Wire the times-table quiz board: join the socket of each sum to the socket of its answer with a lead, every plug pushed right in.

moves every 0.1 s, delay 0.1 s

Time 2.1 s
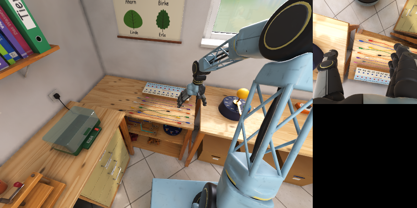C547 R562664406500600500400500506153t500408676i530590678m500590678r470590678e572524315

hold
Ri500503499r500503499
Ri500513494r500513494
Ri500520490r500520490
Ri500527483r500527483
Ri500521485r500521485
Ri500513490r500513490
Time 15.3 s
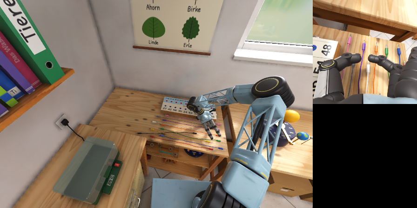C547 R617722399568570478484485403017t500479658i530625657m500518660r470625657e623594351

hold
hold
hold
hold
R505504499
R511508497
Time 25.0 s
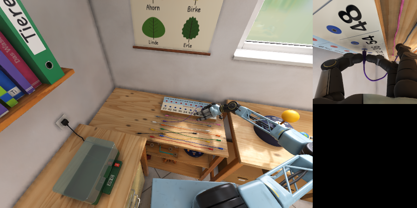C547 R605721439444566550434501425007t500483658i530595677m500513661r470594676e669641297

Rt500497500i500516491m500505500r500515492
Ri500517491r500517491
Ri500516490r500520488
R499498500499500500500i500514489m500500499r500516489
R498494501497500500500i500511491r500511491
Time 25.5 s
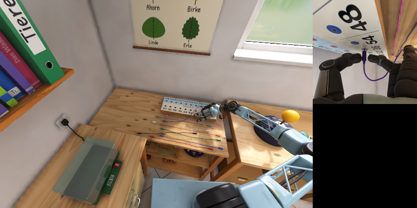C547 R605721439444566550434500425015t500480658i530614666m500518661r470616664e669641297

R497491503495501499500i500508493
R496490504494501499500t500501500i500505496r500503497
R496492503495500500500r500505496
R498496501497500500500
Rr500503497
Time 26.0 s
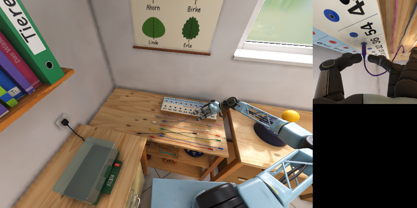C547 R603717440444570544434495425014t500480658i530625657m500517660r470623659e668634302

hold
hold
Rt500503500m500497500
Rt500505500m500495500
Rt500505500
Rt500504500m500495500
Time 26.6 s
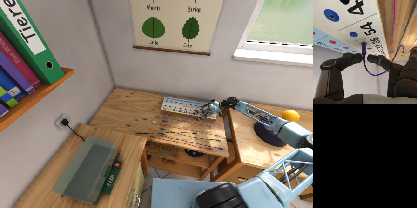C547 R603717440444570544434494425010t500482658i530625657m500515660r470625657e667633302

Rt500499499m500495500
Rt500500499m500499500
Rt500506496i500497503m500492495r500497502
Rt500512494i500493506m500485490r500493506
Rt500516491i500493506m500478485r500492506
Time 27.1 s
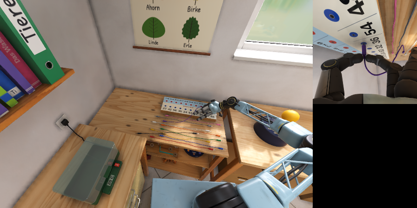C547 R603717440444570544434495425005t500483658i530625657m500511660r470624658e667633302

Ri500492506r500492506
R499501500t500516490i500492506m500477484r500492506
R499504500i500492506r500492505
R498507501i500492505r500492505
R498510501i500492505r500492505
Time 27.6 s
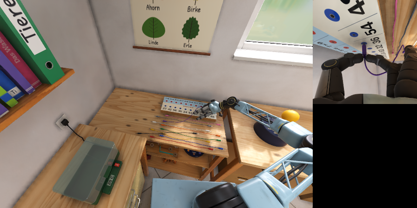C547 R603717440445570545434495425005t500484658i530612667m500512661r470611667e667633302

R498511501i500492505r500492505
R498511500i500492504r500492504
R499511498t500514493m500479487r500492504
R499512498i500496502r500493503
R498512499i500495502
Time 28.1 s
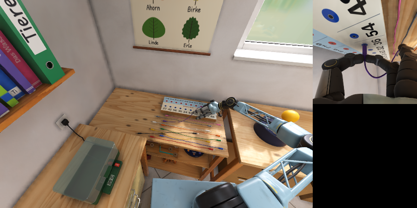C547 R603719441445570545434495425000t500486656i530600674m500509658r470599674e667634304

R499509498
hold
hold
hold
R499504499t500513493
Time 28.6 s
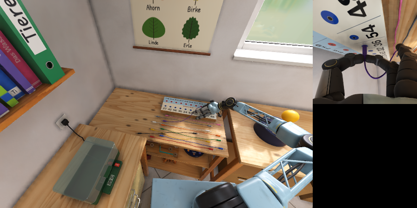C547 R603720442445570545434496425000t500487656i530595676m500509658r470595676e667635304

R500501500t500509495i500507497m500485491r500506497
R500499500t500500499i500517491m500498498r500519490
R501498499t500493501i500522487m500508501r500524486
R506494495t500492502i500519487m500510502r500520487
R513489490501500500500t500493502i500514489m500510502r500513490
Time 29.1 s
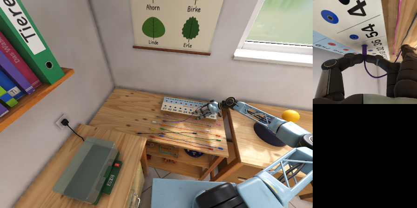C547 R602719441445571544434495425004t500484657i530610668m500511659r470612667e667634303

R519481487505500496500t500497501m500505501
R522475487509500492500m500501500
R521469491515500486500
R518466494519500483500i500501499
R515459496518500484500
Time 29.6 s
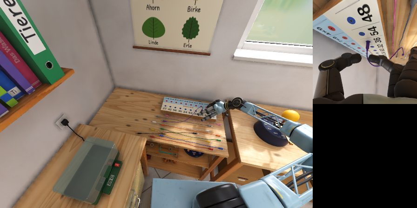C547 R612709436453570553434512426018t500479658i530624657m500519660r470625657e671624292

R509455496514499488500
R487465495507497493500
R463481493501495498500
R446493493497493501500
R442497492495491501500
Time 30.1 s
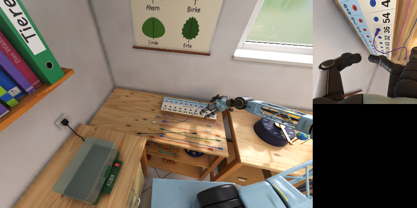C547 R609691434463566565441538428018t500479658i530625657m500519660r470625657e668601287

R440499491493490501500
R440500491492490500500
R439500492492490500500e485491532
R439499492492491500500e483492534
R440500492492491500500e482494534
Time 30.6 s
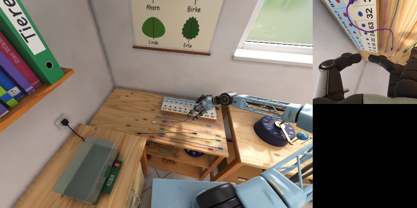C547 R578691429453572550454528416018t500479658i530625657m500519660r470625657e662595301

R440501491492491500500
R440503491492492500500
R439505491491492501500
R440509492491493502500
R442514492491494504500
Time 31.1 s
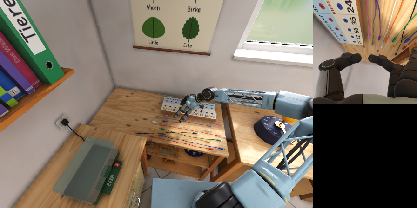C547 R546692424447578532467515407018t500479658i530625657m500519660r470625657e651593320

R447523493490496506500
R454530493489499508500
R469536495489502510500
R483536497490504511500
R495531499493505509500
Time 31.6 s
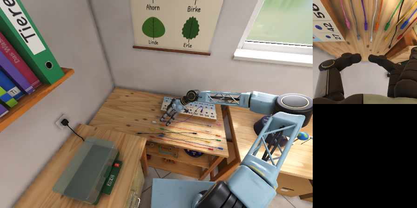C547 R521704420436576515471494405018t500479658i530625657m500519660r470625657e644609337

R499522500495504507500
R500511500
R501504500499501501500
R500500500
hold
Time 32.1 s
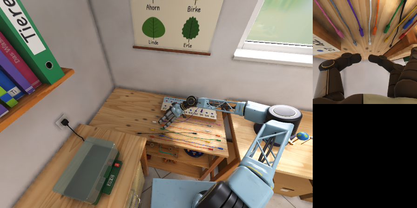C547 R519714420430570512467483407018t500479658i530625657m500519660r470625657e646624337

hold
hold
hold
R501507500500498500500
R502516499501496500500
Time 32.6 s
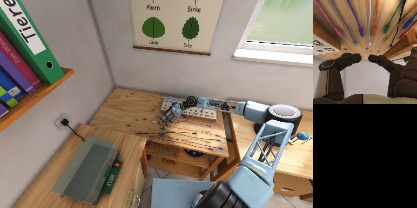C547 R519714420430570512467483407018t500479658i530625657m500519660r470625657e646624337

R503524499501492500500
R503527499501490500500
R501531499501492500500
R499533499500496500500
R497527499500498500500
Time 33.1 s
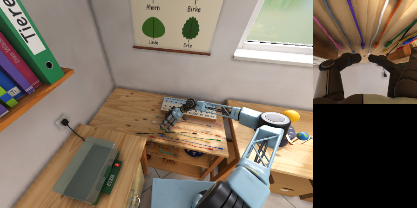C547 R520728420428570504480485403018t500479658i530625657m500519660r470625657e645638338

R496518500
R497508500
hold
R499502499
hold
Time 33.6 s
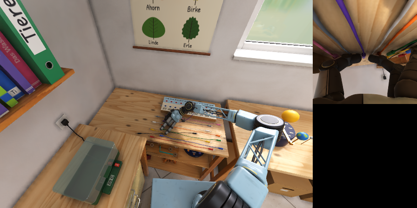C547 R519734420428570503481485403017t500479658i530625657m500519660r470625657e643644340

hold
R499500499t500503500m500496500
R500498499t500505500m500495500
Rm500495500
Rt500504500m500495500
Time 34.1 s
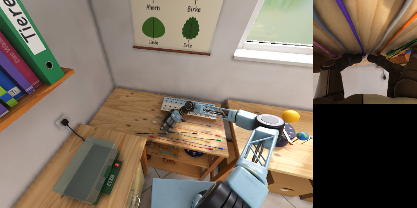C547 R519734419428570503481485403011t500482658i530625657m500516660r470625657e643644340

Rt500503500m500495500
R500500500t500503500m500495500
Rt500501499m500496498
R500501500t500508495i500494505m500486492r500497503
Rt500513492i500493506m500478486r500493506
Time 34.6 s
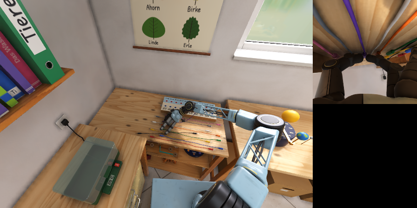C547 R519734419428570503481485403005t500484658i530624657m500512661r470625657e643644340

Rt500515491i500492506m500476484r500491508
Ri500492506r500492506
Ri500492506m500475483r500491506
Rt500515490i500492505r500494504
Rt500516490i500492505r500499501
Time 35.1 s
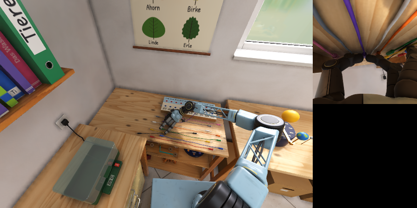C547 R519734419428570503481484403004t500484659i530616664m500512661r470608670e643644340

Ri500492505
hold
R499500501i500492505r500501499
R499493501
R500483501502500499500
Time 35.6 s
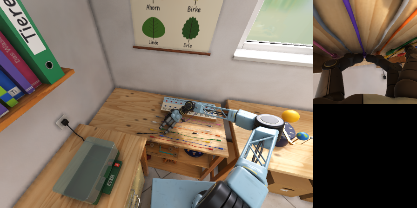C547 R519734419428570502481483403004t500484659i530613666m500512661r470606671e643644340

R501471500505497496500i500492505
R501462500509494492500i500493504
R504459501512491488500i500493504e495444504
R508461502513490485500i500493504e492440503
R513464503514490483500e490437500
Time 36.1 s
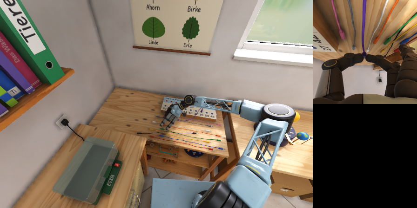C547 R520717420438578506489499401004t500484659i530601673m500512661r470603673e643625341

R519466504515490483500i500495503
R524469504516491482500
R532471506516491481500
R536474507516492480500
R541480508515493480500
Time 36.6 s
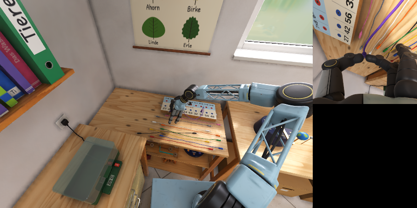C547 R533701423464590522510527404004t500484659i530595676m500512661r470603673e637593338

R544484509514493480500
R547488509513493479500e485458485
R549490510512494479500e486465487
R550494510511495479500e487472490
R551497511510496479500e488479494
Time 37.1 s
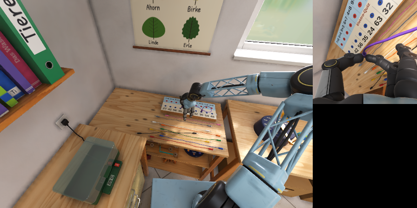C547 R558694428493591541535541416004t500484659i530595677m500512661r470603673e630569329

R552499511508496479500e490485497
R553500511506497479500e491491500
R554501512504499479500e492496504
R554503513503501480500
R555505514502502480500
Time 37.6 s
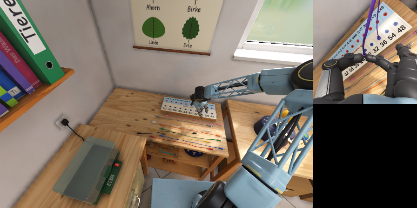C547 R586693433522583552554534423004t500484659i530595677m500512661r470603673e625561327

R555508515500503481500
R555510516498505482500e493514519
R554514517496507484500e495520522
R553520519495509486500e495527526
R548526521495510489500
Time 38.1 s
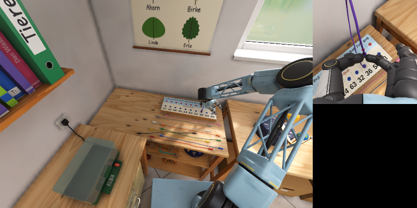C547 R615698442549574547556514419004t500484659i530595677m500512661r470603673e622566335

R537533521495510492500
R526536518495509494500
R513532514496506497500
R505524509
R501513504
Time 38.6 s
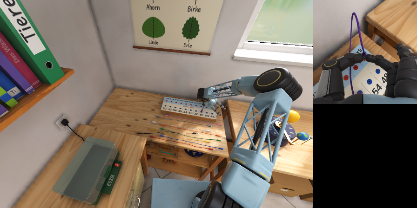C547 R630713450562571533546501411004t500484659i530595677m500512661r470603673e619583348

hold
hold
hold
Ri500510495r500506496
Ri500514492
Ri500514492
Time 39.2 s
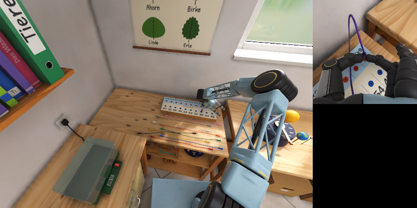C547 R630715451562571533546502411004t500484659i530597676m500512661r470603673e619586350

Ri500513491r500506496
Ri500513491
Ri500513490
Ri500509493r500505496
Ri500507494r500505496
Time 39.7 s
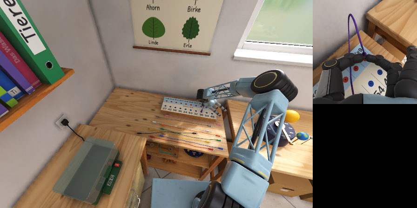C547 R630715451562571533546502411004t500484659i530619661m500512661r470607671e619586350

hold
hold
R499501499500501499500
R499503499500502498500
R498504499500502498500
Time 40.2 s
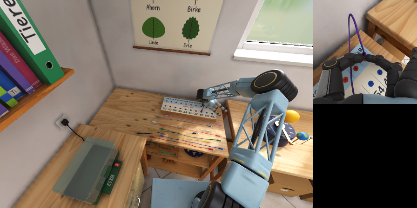C547 R630715451563571533545501411004t500484659i530626656m500512661r470606672e619586351

R498505500500502498500
R498504499
R498505500500501499500
R500504499
R500504500
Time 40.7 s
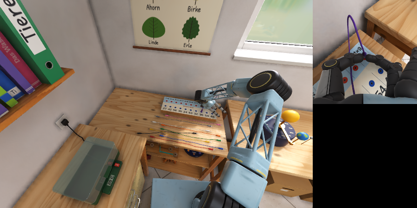C547 R630718451565569531543500410004t500484659i530626656m500512661r470606672e617589353

R501503500
R500502500
R500502499
R500502499
R501502499499500499500
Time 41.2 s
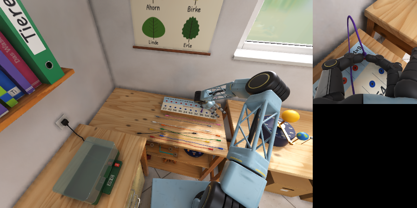C547 R630719450566569531542500409004t500484659i530626656m500512661r470606672e617590354

R501502499497500499500
R501502499497500499500
R501502498497500498500
R501503498
R500504499
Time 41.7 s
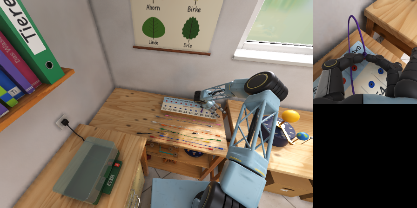C547 R630720450567569529543496410004t500485659i530626656m500512662r470606672e616591355

R501505499
R501505499
R500504499
R500502499
hold
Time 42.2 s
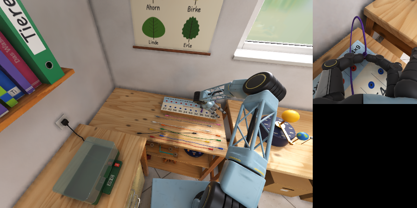C547 R630721450567568528543495410004t500485658i530626656m500512662r470606672e615592355

hold
Rt500500499i500499501m500501498r500515489
Rt500496499m500505497r500516488
Rt500494499m500507497
Rt500494500r500505496
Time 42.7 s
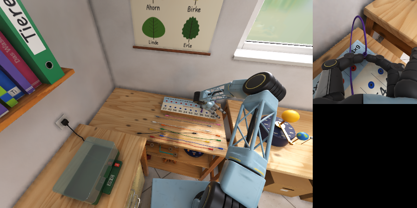C547 R630721450567568528542495410006t500484658i530625656m500513660r470616665e615592355

Rt500497500m500503501r500505496
Rt500500501m500500501r500505496
R500498501499499500500t500501500
R502494501498497500500
R505490502498495500500e507493493
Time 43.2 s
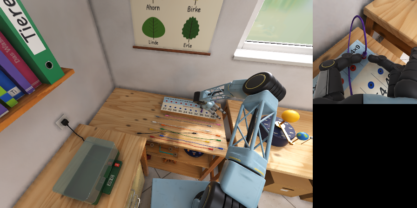C547 R630721450567569528543495410016t500480658i530625657m500518660r470623658e615592355

R507490502497494500500
R506492502497495501500
R503496501
R501498500
hold
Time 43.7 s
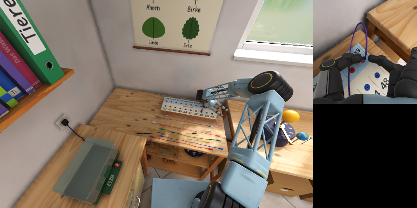C547 R633718451564570530550491414015t500480657i530625657m500518660r470624657e618589352

hold
Rt500502500m500498500
Rt500504500m500495500
Rt500504500
Rt500504500m500495500
Rt500500501m500495500
Rt500498500m500495500
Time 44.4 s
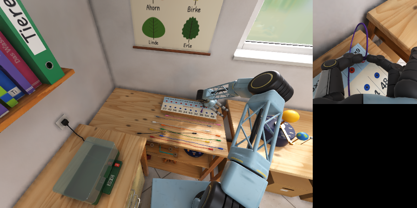C547 R632718451564570530550491414007t500483658i530625657m500514660r470624657e618589352

Rt500503498i500499501m500495497r500499501
Rt500510495i500493506m500487492r500495504
Rt500514492m500482488r500493506
Rt500510495i500492506m500488493r500492506
R501501499t500511494i500492506m500486492r500492506
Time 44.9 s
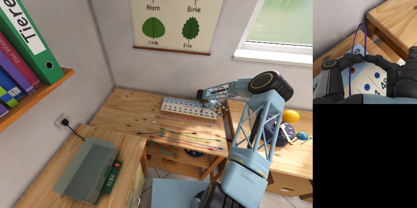C547 R632718451564570530550492414003t500483658i530620661m500510659r470620661e618589352

R501504500t500513493i500492506m500483490r500492506
R502506500t500515492i500492505m500481488r500492505
R502509500t500516490i500492505m500479486r500492505
R502510499i500492505m500478486r500492505
R502511499t500516490i500492505r500492505
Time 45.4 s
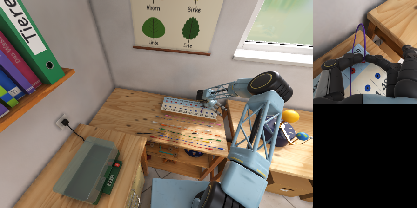C547 R633718452564570531550492414003t500484659i530608669m500510659r470608670e618589353

R501511500i500492504r500492504
R501509500
R500510500i500496502m500481489r500496502
Ri500496501r500496501
hold
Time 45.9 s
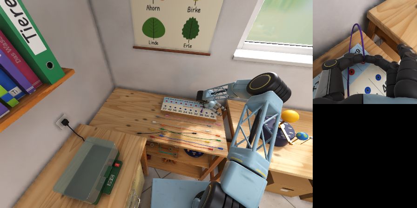C547 R634720452565570531550492414000t500485658i530596676m500508657r470596676e618591354

R500510499
hold
R500509499t500515491i500502500m500481490r500502500
R500504500t500509494i500510496m500490495r500510496
R500500500t500500499i500521488m500503501r500518490
R500499500t500494500i500522486m500511503r500521487
R498497498i500516489m500512504r500518487
R492491495t500494500i500511491m500510503r500513490
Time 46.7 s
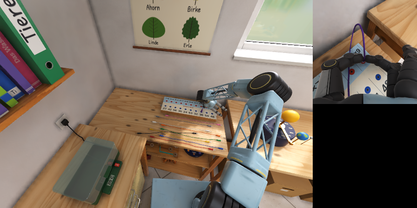C547 R633720452564570530550492414005t500483658i530613666m500511658r470611667e618590353

R485483491t500498500i500507494m500503501
R477473487
R474464485498500503500
R474457485494500510500r500501499e503464477
R477454485489500516500e512467470
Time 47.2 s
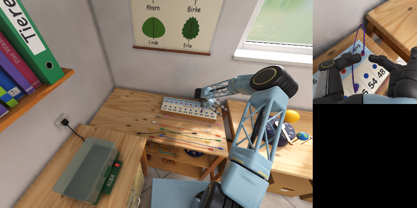C547 R625709446563571530550492414018t500479658i530624657m500519660r470624658e615580349

R480455487487501521500e519475468
R481456489486501523500
R485454490486500524500
R488451491488499521500
R489449490491500516500
